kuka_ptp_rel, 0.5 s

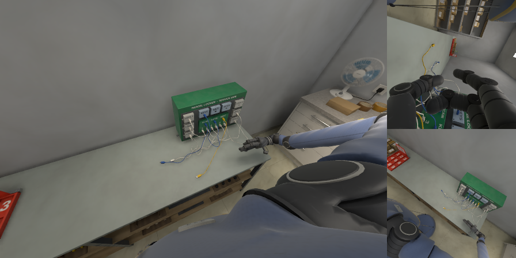R joints 30 84 -90 86 28 75 48, 466 -553 181, 20 98 -9, -16 12 98, 0, tips 0 -28 170, 15 13 178, -15 -25 119. Torso joints 931. Base. Head -24 47. Camera 126 -44 926, 62 -27 -73, -40 -92 -1

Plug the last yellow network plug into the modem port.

PTP_REL {A1 10.84, A2 1.26, A3 -2.75, A4 8.72, A5 -35.68, A6 -8.79, A7 -36.59}
GRIP(0.2)
SET_torso({t1 1.1})
